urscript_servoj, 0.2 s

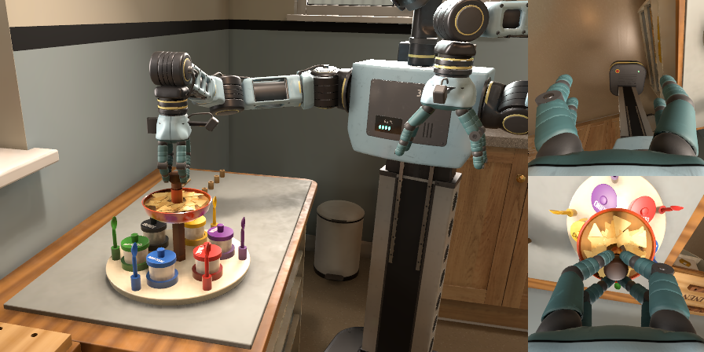R joints 81 50 -60 74 -103 110 168, 546 -358 231, 0 0 -100, 84 54 0, 6, tips 20 -9 130, 19 13 131, -19 9 129, -19 -8 130. L joints 143 37 -119 105 -49 88 -34, 411 140 335, 0 0 -100, 0 -100 0, 112, tips 19 66 131, 19 -66 131, -19 -66 131, -19 66 131. Torso joints 664. Base. Camera 1254 290 561, -81 -49 -33, -52 85 2
servoj([1.4083, 0.8788, -1.0480, 1.3002, -1.7915, 1.9220, 2.9235]) # right
rq_move(242) # right
set_thumb([0.020, -0.009, 0.130]) # right
set_index([0.019, 0.013, 0.131]) # right
set_middle([-0.019, 0.009, 0.129]) # right
set_ring([-0.019, -0.008, 0.130]) # right
servoj([2.5012, 0.6462, -2.0811, 1.8375, -0.8613, 1.5273, -0.5886]) # left
rq_move(0) # left
set_thumb([0.019, 0.066, 0.131]) # left
set_index([0.019, -0.066, 0.131]) # left
set_middle([-0.019, -0.066, 0.131]) # left
set_ring([-0.019, 0.066, 0.131]) # left
set_torso([0.664])
set_base([0.000, 0.000, 0.0000])

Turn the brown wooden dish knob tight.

servoj([1.4075, 0.8795, -1.0487, 1.2993, -1.7908, 1.9213, 2.9147]) # right
rq_move(255) # right
set_thumb([0.019, -0.014, 0.130]) # right
set_index([0.019, 0.012, 0.129]) # right
set_middle([-0.019, 0.012, 0.130]) # right
set_ring([-0.019, -0.011, 0.130]) # right
set_base([0.000, 0.000, -0.0003])
